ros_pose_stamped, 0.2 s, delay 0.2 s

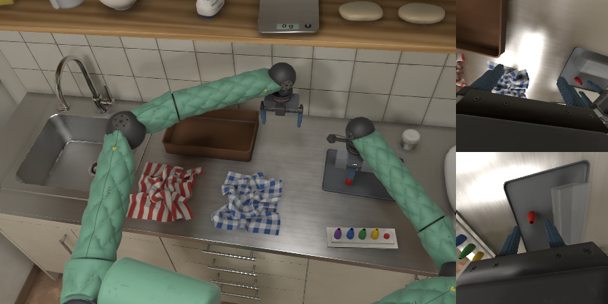R 797 -390 88, 0 0 -100, 100 -3 0, 49. L 875 -137 219, 0 0 -100, 0 -100 0, 110. Base. Camera -120 -258 1351, 58 20 -79, 20 -98 -10
right_pose: {position: {x: 0.7971, y: -0.3903, z: 0.0876}, orientation: {x: 0.718, y: 0.696, z: 0.001, w: 0.001}}
right_gripper: {position: 0.0486}
left_pose: {position: {x: 0.8746, y: -0.1366, z: 0.2188}, orientation: {x: -1.000, y: 0.000, z: 0.001, w: 0.001}}
left_gripper: {position: 0.1100}
base: {forward: 0.0000, left: 0.0000, turn_left: 0.000}

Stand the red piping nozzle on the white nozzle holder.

right_pose: {position: {x: 0.7974, y: -0.3901, z: 0.0756}, orientation: {x: 0.718, y: 0.696, z: 0.001, w: 0.001}}
left_pose: {position: {x: 0.8753, y: -0.1363, z: 0.2183}, orientation: {x: -1.000, y: 0.000, z: 0.001, w: 0.000}}
